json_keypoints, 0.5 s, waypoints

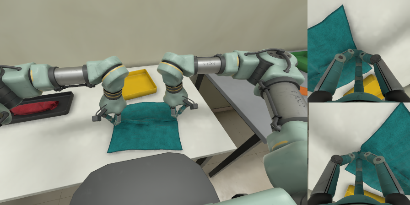R 431 -186 63, -1 -21 -98, 4 98 -21, 5, tips 0 -9 146, 7 6 147, -11 7 145. L 440 93 64, 1 21 -98, 3 98 21, 0, tips 0 3 148, 7 -4 148, -7 -4 148. Base. Head -11 46. Camera 105 -16 499, 68 -13 -72, -19 -98 0
{"right": {"points": [432.3, -161.2, 180.8, 430.8, -198.5, 66.1, 431.7, -174.1, 60.9], "thumb": [0.0, -9.3, 146.2], "index": [6.6, 6.0, 147.0], "middle": [-10.9, 7.4, 145.5]}, "left": {"points": [439.3, 67.9, 181.7, 440.7, 102.7, 66.4, 440.0, 83.1, 62.2], "thumb": [0.0, 3.0, 147.7], "index": [6.8, -4.3, 148.3], "middle": [-7.3, -3.8, 148.5]}, "base": [0.0, 0.0, 0.000], "head": [-0.190, 0.804]}

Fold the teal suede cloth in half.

{"right": {"points": [433.3, -163.9, 180.2, 427.9, -226.0, 70.8, 433.9, -151.7, 54.9], "thumb": [0.0, -36.7, 145.8], "index": [31.0, 18.9, 146.8], "middle": [-30.9, 18.4, 146.5]}, "left": {"points": [439.3, 67.8, 181.7, 441.3, 121.0, 70.4, 439.3, 64.5, 58.3], "thumb": [0.0, -23.2, 129.2], "index": [-25.2, 14.6, 120.1], "middle": [25.2, 14.6, 120.2]}}
